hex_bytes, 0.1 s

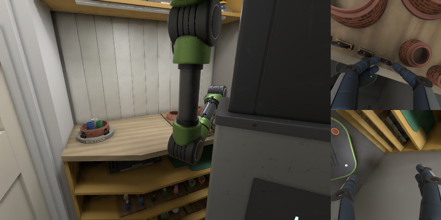R 476 502 567, 10 89 45, 38 -45 81, 126, tips 0 -75 146, 12 74 147, -12 74 147. L 292 375 808, -6 98 16, 79 -5 61, 29, tips 0 24 145, 12 -23 147, -12 -23 147. Base. Camera 1239, 0 32 95, 100 0 0

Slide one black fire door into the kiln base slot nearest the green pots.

800800800800800800000800800800800800800800800800800800800800800800C36800800800800800800800800800800800800
